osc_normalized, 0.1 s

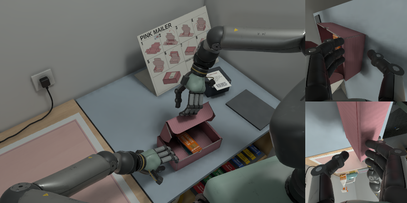R 573 -37 212, -20 43 -88, -97 -19 14, 34, tips 0 -24 144, 23 27 145, 0 27 146, -23 27 146. L 465 62 54, 14 -75 -65, -9 64 -76, 48, tips 0 33 145, 23 -32 146, 0 -32 146, -23 -32 147. Base. Camera -78 323 1059, 63 -23 -74, -35 -94 0

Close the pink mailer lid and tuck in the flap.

[-0.042, 0.006, -0.036, -0.034, 0.069, -0.001, 0.38, 0.000, 0.000, 0.000, 0.000, 0.000, 0.012, 0.000, 0.000, 0.000, 0.000, 0.000, 0.000, 0.002, 0.003, -0.002, 0.000, 0.000, 0.000, 0.49, 0.000, 0.000, 0.000, 0.000, 0.000, 0.000, 0.000, 0.000, 0.000, 0.000, 0.000, 0.000, 0.000, 0.000, 0.000]
